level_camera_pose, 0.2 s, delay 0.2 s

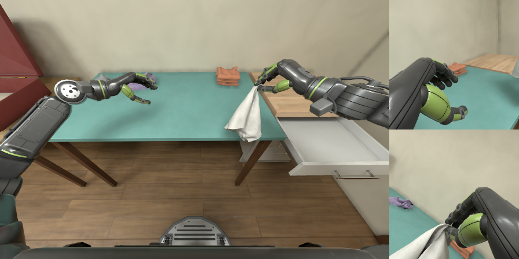R 213 216 400, -48 65 59, -30 -75 59, 0, tips 14 32 124, 22 47 124, 4 48 126, -13 47 122, -28 49 110. L -169 277 432, 72 68 15, -34 53 -77, 47, tips 15 -16 124, 21 -78 126, 4 -78 125, -12 -79 122, -28 -81 109. Base. Head 0 48. Camera 1313, 0 74 67, 100 0 0
R553554350452565559470425559000t500500500i500500500m500500500r500500500l500500500 L458569358572568515466553423047t500500500i500500500m500500500r500500500l500500500 B500500500 E500500

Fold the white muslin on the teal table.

R543548356453569555469428562000t503517495i498491496m501494497l500501500 L457569363576565504468543416047
